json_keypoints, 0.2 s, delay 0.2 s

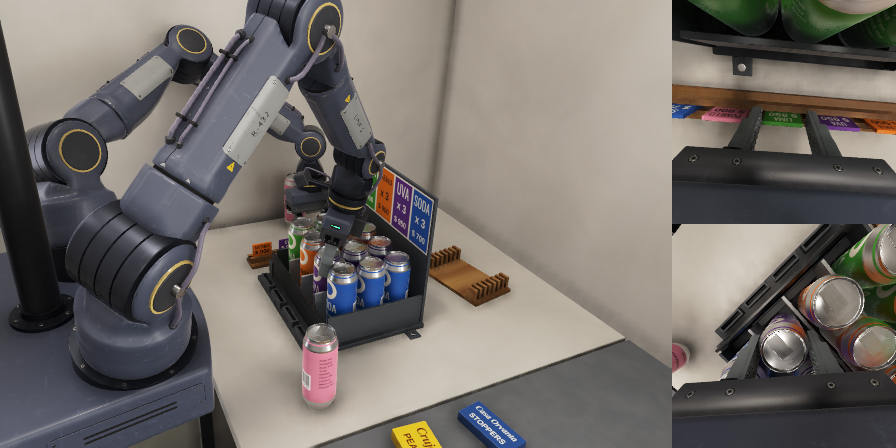R 442 -38 942, -15 15 -98, 73 69 0, 52. L 549 185 862, -2 -10 -99, -99 16 0, 50. Base. Camera -62 -770 1467, 52 73 -45, 83 -56 4
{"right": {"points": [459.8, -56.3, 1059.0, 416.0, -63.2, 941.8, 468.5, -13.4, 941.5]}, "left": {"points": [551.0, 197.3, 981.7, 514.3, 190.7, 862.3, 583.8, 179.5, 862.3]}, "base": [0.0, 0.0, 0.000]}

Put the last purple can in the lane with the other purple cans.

{"right": {"points": [459.9, -56.0, 1058.3, 410.6, -68.0, 941.1, 473.9, -7.9, 940.9]}, "left": {"points": [551.1, 198.5, 981.6, 533.5, 188.0, 862.3, 564.7, 183.0, 862.3]}}
